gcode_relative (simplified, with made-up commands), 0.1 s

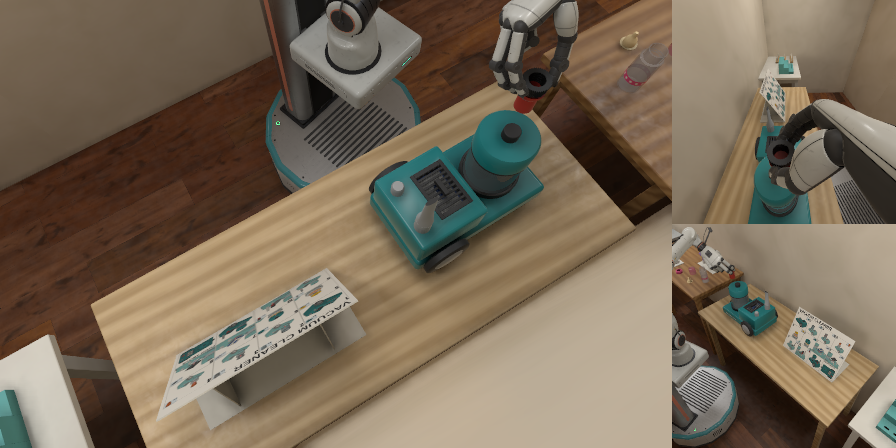R 593 -69 404, 50 -30 -81, -53 -85 -1, 43, tips 21 34 176, 34 97 177, 9 100 178, -14 61 80, -31 60 72. Base. Camera 715 -697 1133, -26 22 -94, 73 69 -4

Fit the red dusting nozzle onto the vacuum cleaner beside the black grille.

G91 G1 X-8.4 Y-21.5 Z-0.5 A0.3 B-0.1 C-0.7 S28.5
